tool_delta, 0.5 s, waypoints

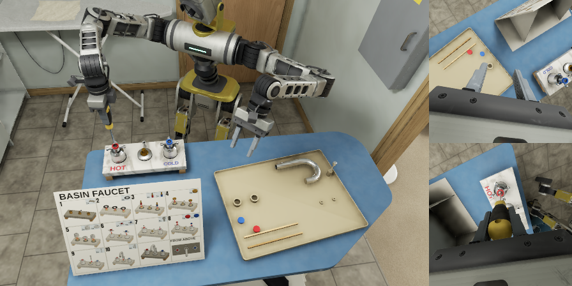R -330 754 736, -1 100 -1, -1 1 100, 31. L 122 743 608, -28 88 -39, -81 0 58, 50. Base. Camera 1040, 4 76 64, 100 -5 0

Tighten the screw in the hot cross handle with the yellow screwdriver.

R501499494499499528490 L500500501500500500500 B500500500
